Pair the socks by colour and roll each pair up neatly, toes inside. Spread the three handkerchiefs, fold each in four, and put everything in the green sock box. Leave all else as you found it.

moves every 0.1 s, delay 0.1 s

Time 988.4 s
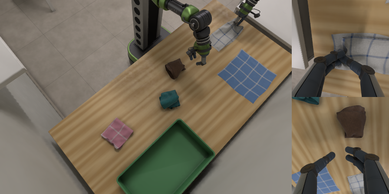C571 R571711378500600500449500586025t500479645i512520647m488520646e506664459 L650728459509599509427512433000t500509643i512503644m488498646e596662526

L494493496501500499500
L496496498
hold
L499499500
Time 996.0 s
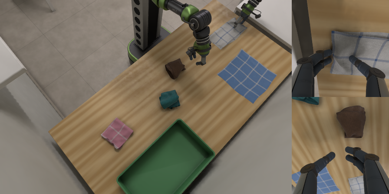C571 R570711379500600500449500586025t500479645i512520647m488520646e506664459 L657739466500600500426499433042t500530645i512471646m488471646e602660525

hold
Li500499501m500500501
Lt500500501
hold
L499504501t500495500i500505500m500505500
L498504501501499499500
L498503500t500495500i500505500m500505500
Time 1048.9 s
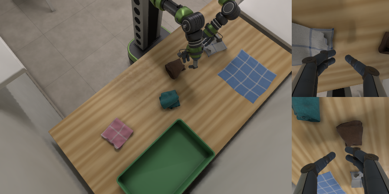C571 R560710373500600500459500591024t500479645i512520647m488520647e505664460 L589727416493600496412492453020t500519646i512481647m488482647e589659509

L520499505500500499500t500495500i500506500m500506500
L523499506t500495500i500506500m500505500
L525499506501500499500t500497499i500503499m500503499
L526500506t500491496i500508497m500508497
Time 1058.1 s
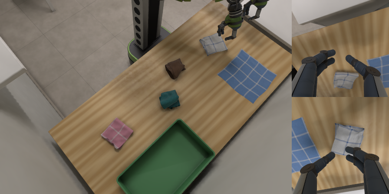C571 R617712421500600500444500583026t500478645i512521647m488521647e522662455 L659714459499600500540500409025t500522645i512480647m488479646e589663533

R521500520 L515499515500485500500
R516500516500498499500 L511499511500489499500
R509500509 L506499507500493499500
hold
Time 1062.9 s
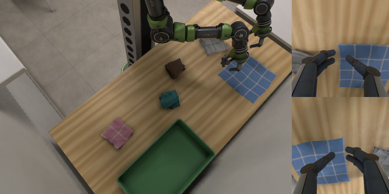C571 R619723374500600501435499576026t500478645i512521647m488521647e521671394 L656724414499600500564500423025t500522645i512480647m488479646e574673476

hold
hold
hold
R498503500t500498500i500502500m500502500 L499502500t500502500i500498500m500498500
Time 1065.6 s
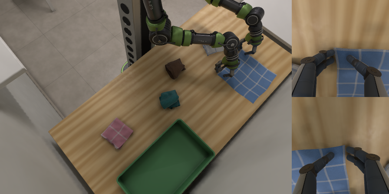C571 R617738374501600499435501576029t500476645i512523647m488522647e519672394 L656739412501600499566499425029t500524645i512478647m488477646e574675476

R499504500 L499504500
R499504500 L499505500
R500505500
hold
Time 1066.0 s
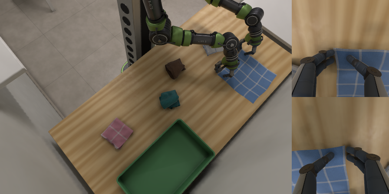C571 R617739374501600499435501576029t500476645i512522646m488522646e520672394 L656739412501600499566499425029t500524645i512477646m488477646e574674476

L499505500
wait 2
R500504500t500504500i500495500m500496500 Lt500496500i500504500m500504500
R500503499501501500500 L499504499501500501500
Rt500504500m500496500 L500503499t500496500
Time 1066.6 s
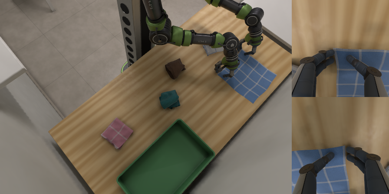C571 R617739374500600499435501576026t500478645i512522646m488521646e520672394 L656739412501600499566499425027t500522645i512478646m488478646e574674476

R501502497t500504500i500496500m500496500 L501503498t500496500i500504500m500504500
R501502498t500504500i500496500m500496500 L500503499t500496500i500504500m500504500
R501502498i500496500m500496500 L500504499501500501500t500497501i500504501m500504501
R501502498501500501500t500503500i500496500m500496500 L500503499t500497501i500504501m500504501
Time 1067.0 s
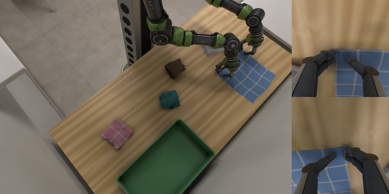C571 R618739373500600500436500577017t500483645i512517646m488517646e521672393 L657739411500600500566500425017t500517645i512482646m488483646e575674475

R501502498t500503500i500496500m500496500 L501504498t500497501i500505500m500505500
R501503497t500503500i500496500m500496500 L501504498501500501500t500496500i500506499m500506499
R501503498501500501500t500503501i500496500m500496500 L501504498501500502500t500495500i500506499m500506499
R501503498502500501500t500503501i500496500m500495500 L500503498502500502500i500506500m500505500
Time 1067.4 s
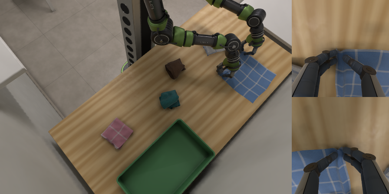C571 R618739372500600501436499577009t500487645i512513646m488513646e522672393 L657739410500600500566501425008t500512645i512486647m488488647e577674474

R501503498502500502500t500503501i500496500 L500503499502500502500t500496501i500505500m500505500
R500503498502500502500t500503501i500496500m500495500 L500504499502500502500t500497501i500505500m500505500
R500504498t500503501i500496500m500495500 L500504499502500502500t500496501i500506500m500505500
Rt500504501i500496500m500495500 Lt500496501i500506500m500506500
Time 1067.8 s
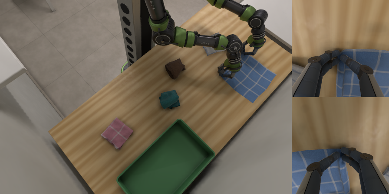C571 R619739371499600502436497577001t500491645i512509646m488509647e524671393 L658739410498600502566503425000t500508645i512490647m488492647e578674473

R498503500501500501500t500504500i500495500m500494499 Lt500501500i500506499m500506499
Rt500505500i500495500m500493499 Li500507499m500507499
Rt500499500i500495500m500493499 Lt500490496i500509496m500509496
Rt500505498i500497499m500494498 L499504501t500480490i500515492m500515492
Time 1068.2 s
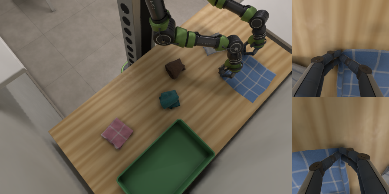C571 R619739371498600503436496577000t500494646i512505647m488508648e524671392 L658739409497600503566504425000t500507645i512495647m488495648e579674472

Rt500515492i500489494m500486493 Lt500474485i500519489m500520489
Rt500524486i500483490m500480489 Lm500520489
Rt500525485i500482490m500479489
hold
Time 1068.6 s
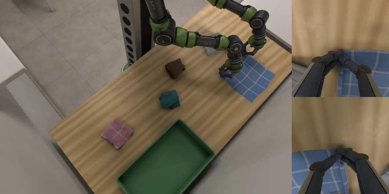C571 R619739371498600504436496577000t500497644i512502646m488505647e524671392 L658739409497600503566504425000t500503644i512497646m488496647e579674472

hold
Rt500521487
R498503500
R498501500 L498502501
R498499500 L498500501501500500500
R498495500501500501500 L499496501
R498491500501500502500 L499491501502501501500
R499487500501499502500 L499487501502501501500
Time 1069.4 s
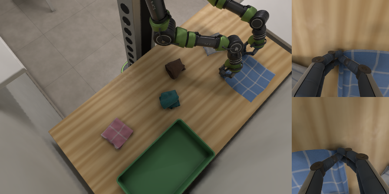C571 R619739371497600504436495577000t500498643i512501645m488504646e524671392 L658739409497600503566505425000t500503644i512497646m488496647e579674472

R499484501501499502500 L499484501502502501500
R499483501502500502500t500519488 L498483501502501501500
R498483502502500502500 L497483501502501501500
R497483503 L496484502502501501500
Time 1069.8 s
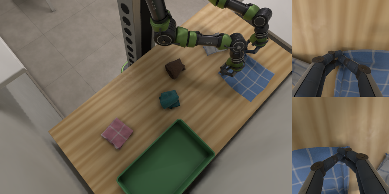C571 R619734371495600506436492576000t500500643i512501645m488502646e525671392 L658734410495600506564508424000t500503644i512497646m488499646e580674472

R496484504502500501500 L496484503502501501500
R496487504t500506497i500494497m500493497 L495486504502501501500
R496490504501500501500 L496488503501501501500
R497493503t500506497i500495497m500494497 L496493502
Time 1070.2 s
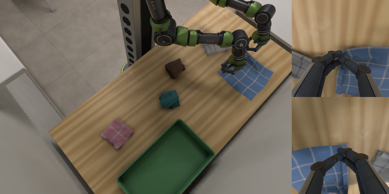C571 R618728373494600508436490576000t500499644i512502646m488502646e524671392 L657728411494599508563510423000t500503644i512497646m488499646e579674472

Rt500504498i500497498m500496498 L498496501
Rt500501499i500499499m500498499
R499499500t500498501i500501501m500500499
Rt500498500i500501500
Rt500499500
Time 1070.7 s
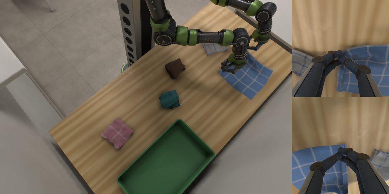C571 R618727373493599508436489576000t500496644i512503646m488504646e524671392 L656727411494599508563510423000t500503644i512497646m488499646e579674472

Rm500499500
R499499501
R498499503t500493501i500506501m500505501
R498498505499500499500t500482502i500517502m500516501
R497498508499500498500t500477501i500523501m500522500
R496498509498500497500t500481500i500519500m500519500
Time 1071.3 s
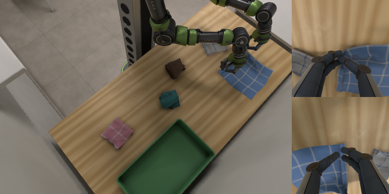C571 R617727374494600507436491576018t500481645i512517647m488516647e523671393 L656727411494599508563510423000t500503644i512497646m488499646e579674472

R497499509497500497500
R498501507497500497500t500496500
R500505505497500497500
R500509503497500497500
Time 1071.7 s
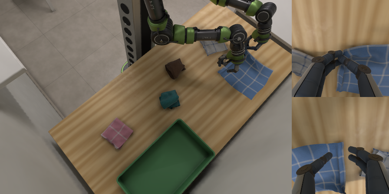C571 R617727377497600504435495576040t500471645i512528647m488528647e521672394 L656727411494599508563510423000t500503644i512497646m488499646e579674472

R500512501497500497500i500499500m500499500
R500513500497500497500
R500512500
R500512500
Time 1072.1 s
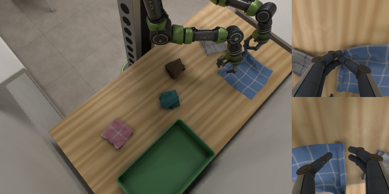C571 R617731377500600501435499576039t500471645i512527647m488527647e520672394 L656727411494599508563510423000t500503644i512497646m488499646e579674472

R500511500
R500511499
R500510499
R500510499
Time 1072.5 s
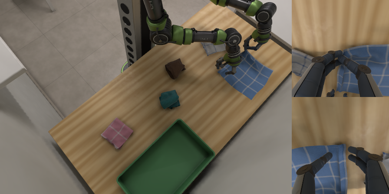C571 R618735377500600500435500576039t500471645i512527647m488527647e520672394 L656727411494599508563510423000t500503644i512497646m488499646e579674472

R500508499
R500506499
hold
hold
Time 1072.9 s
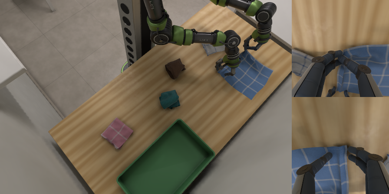C571 R618738376500600500435500576039t500471645i512527647m488527647e521672394 L656727411494599508563510423000t500503644i512497646m488499646e579674472

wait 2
R499501500
R499503500
R499504500
R499504500
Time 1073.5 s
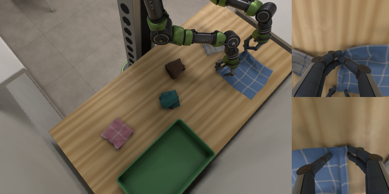C571 R618739376500600500435500576039t500471645i512527647m488527647e521672394 L656727411494599508563510423000t500503644i512497646m488499646e579674472

R499504500
R499505500
Rt500501500
hold
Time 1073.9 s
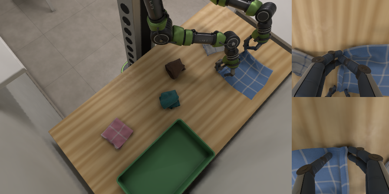C571 R618739376500600500435500576039t500471645i512527646m488527647e521672394 L656727411494599508563510423000t500503644i512497646m488499646e579674472

hold
hold
R499503501500501501500
Rt500500501
Ri500499500
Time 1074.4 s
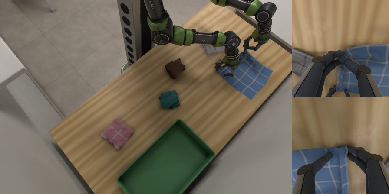C571 R618739376500600501435499576038t500472645i512528646m488527647e521672394 L656727411494599508563510423000t500503644i512497646m488499646e579674472

Rt500500501i500499500
hold
Rm500499500
hold
hold
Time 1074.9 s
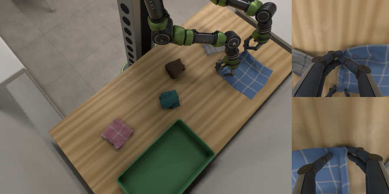C571 R618739376500600500436500577038t500472646i512527647m488527647e522672394 L656727411494599508563510423000t500503644i512497646m488499646e579674472

Rt500505500i500495500m500494500
R499503500
R499504499t500505500i500495500
R499504499501499501500t500506500i500495500m500495500
R499503499i500495500m500495500
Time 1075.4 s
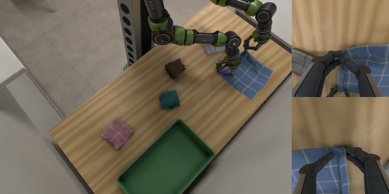C571 R619739376500600500436500577029t500476646i512522647m488522647e522672394 L656727411494599508563510423000t500503644i512497646m488499646e579674472

R499504499t500505500i500495500m500495500
R500504498t500506500i500495500m500495500
R500504498i500495500m500495500
Rt500505500i500495500m500495500
